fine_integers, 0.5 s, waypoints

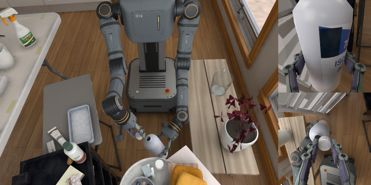R 650 -45 282, 11 35 -93, -8 -93 -36, 32. L 668 28 116, 70 -66 -27, -71 -65 -28, 79. Camera 999 57 1107, -58 -11 -81, -5 99 -9
65043,-4485,28152,-27676,1382,-1394,3216,66768,2822,11550,19954,-11474,17024,7947

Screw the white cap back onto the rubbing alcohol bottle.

65001,-4463,28195,-27668,1376,-1387,2047,67639,493,11972,19054,-12887,16387,6728
